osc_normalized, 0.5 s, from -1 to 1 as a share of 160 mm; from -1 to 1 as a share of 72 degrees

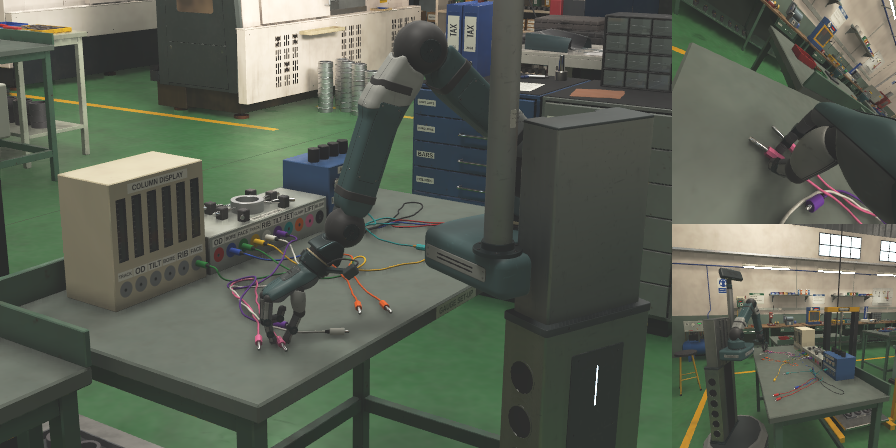R 149 510 16, -2 12 -99, 27 96 10, 3, tips 15 34 124, 16 58 126, 6 44 68. Base. Camera -1449 1367 767, 82 -50 -28, -52 -85 0

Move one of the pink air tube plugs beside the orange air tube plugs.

[0.000, 0.000, 0.000, 0.000, 0.000, 0.000, 0.84, 0.001, -0.026, 0.001, -0.005, 0.015, 0.001, 0.000, 0.000, 0.000, 0.000, 0.000, 0.000]
